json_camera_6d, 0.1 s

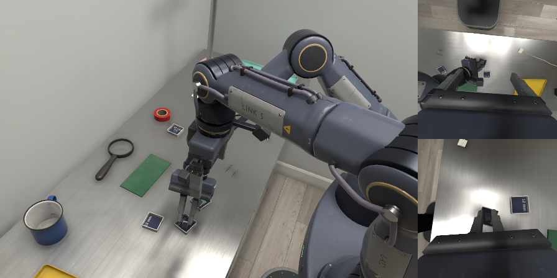R -61 210 866, -21 95 23, -95 -25 16, 18. L 0 67 671, -8 73 67, -42 59 -69, 110. Camera 780, 8 -73 -68
{"right": {"position": [-0.061, 0.210, 0.866], "rotation": [-0.209, 0.183, -0.960, -0.955, -0.250, 0.160], "gripper": 0.018}, "left": {"position": [0.000, 0.067, 0.671], "rotation": [0.906, 0.335, -0.260, -0.416, 0.591, -0.691], "gripper": 0.110}}

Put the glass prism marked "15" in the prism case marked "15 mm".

{"right": {"position": [-0.061, 0.212, 0.869], "rotation": [-0.209, 0.184, -0.960, -0.955, -0.251, 0.160], "gripper": 0.018}, "left": {"position": [0.000, 0.067, 0.671], "rotation": [0.906, 0.335, -0.259, -0.416, 0.590, -0.691], "gripper": 0.110}}
